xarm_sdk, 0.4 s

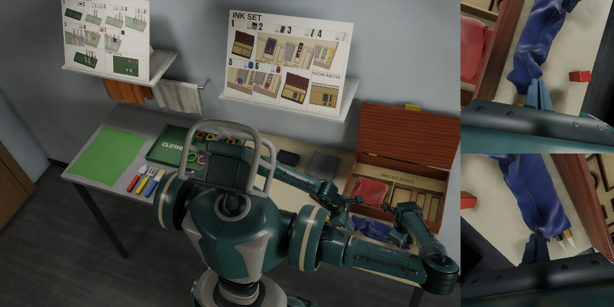R 319 -443 41, 5 0 -100, 93 -36 5, 2. L 333 -270 40, 7 -41 -91, -100 -8 -4, 2. Base. Camera -568 -419 1512, 56 36 -75, 39 -91 -15
right.set_servo_cartesian([318.6, -442.7, 41.2, 177.1, -1.1, 69.1])
right.set_gripper_position(17)
left.set_servo_cartesian([332.8, -270.3, 40.4, -177.6, -24.2, -86.2])
left.set_gripper_position(17)
base.move(0.0, 0.0, 0.0)

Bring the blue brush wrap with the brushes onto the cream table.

right.set_servo_cartesian([334.6, -446.1, 64.5, 177.2, -1.6, 75.5])
right.set_gripper_position(41)
left.set_servo_cartesian([342.1, -264.4, 63.4, -177.5, -24.3, -87.7])
left.set_gripper_position(0)
base.move(0.1, 0.0, 0.0)
